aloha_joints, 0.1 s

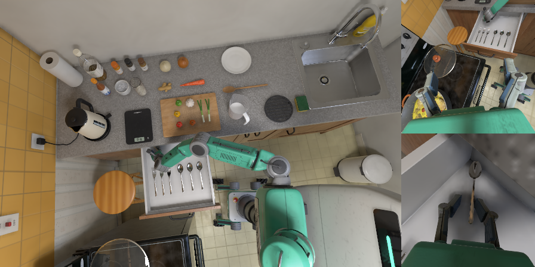R joints 87 22 41 59 64 53 -64, 695 -427 15, 40 -53 -75, -79 -61 0, 30. L joints 151 71 67 124 120 60 2, 414 261 539, 50 -56 -67, -79 -61 -7, 116. Torso joints 348. Base. Camera 351 -251 1398, 2 -20 -98, -100 0 -2
[2.642, 1.234, 1.164, 2.163, 2.099, 1.049, 0.030, 1.00, 1.522, 0.381, 0.710, 1.032, 1.125, 0.923, -1.112, 0.26, 0.348, 0.000, 0.000, 0.000]

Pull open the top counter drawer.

[2.642, 1.233, 1.164, 2.163, 2.099, 1.049, 0.029, 1.00, 1.521, 0.381, 0.709, 1.031, 1.123, 0.921, -1.111, 0.26, 0.348, 0.000, 0.000, 0.000]
